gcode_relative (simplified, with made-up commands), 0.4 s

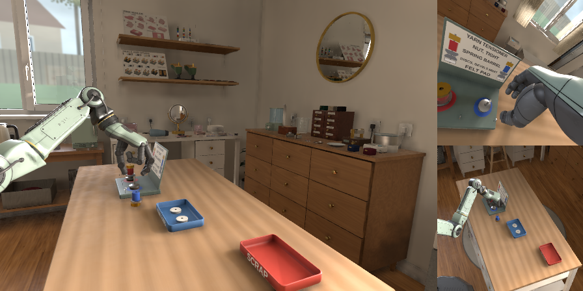R 414 522 100, 0 0 -100, 100 9 0, 44, tips 19 24 149, 31 87 150, 8 88 150, -13 49 79. Base. Camera 698 -331 345, 0 98 -18, 100 0 2

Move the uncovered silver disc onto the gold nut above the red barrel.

G91 G1 X-14.2 Y35.5 Z-5.3 A-0.2 B0.2 C-4.7 S44.2
